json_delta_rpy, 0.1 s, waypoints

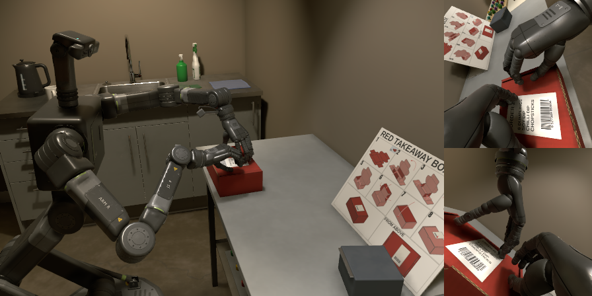R 557 -58 954, 62 20 -76, 72 23 65, 17, tips 15 31 124, 21 63 125, 4 64 126, -13 63 121, -28 66 109. L 571 30 954, -2 13 -99, -51 85 12, 96, tips 15 12 123, 21 -103 125, 5 -102 126, -13 -106 121, -28 -104 102. Base. Camera 382 -1201 1530, 11 91 -40, 99 -13 -3

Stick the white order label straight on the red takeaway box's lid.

{"right": {"position": {"x": -0.3, "y": -0.8, "z": -10.4}, "rotation": {"roll": -0.2, "pitch": 0.2, "yaw": 0.0}, "grip": 0.41, "thumb": {"thumb_x": -2.4, "thumb_y": -23.2, "thumb_z": 2.0}, "middle": {"middle_x": 0.0, "middle_y": 0.1, "middle_z": 0.0}, "ring": {"ring_x": -0.2, "ring_y": -0.1, "ring_z": 0.0}}, "left": {"position": {"x": -14.9, "y": 2.0, "z": -5.0}, "rotation": {"roll": 0.7, "pitch": 0.7, "yaw": -0.2}, "thumb": {"thumb_x": -0.1, "thumb_y": 0.1, "thumb_z": 0.3}, "index": {"index_x": 0.1, "index_y": -3.4, "index_z": -1.7}, "middle": {"middle_x": 0.9, "middle_y": -11.6, "middle_z": -1.7}, "ring": {"ring_x": 0.1, "ring_y": 0.0, "ring_z": 0.0}, "little": {"little_x": -0.3, "little_y": -0.4, "little_z": 0.0}}, "base": {"forward": 0.1, "left": 0.0, "turn_left": 0.0}}
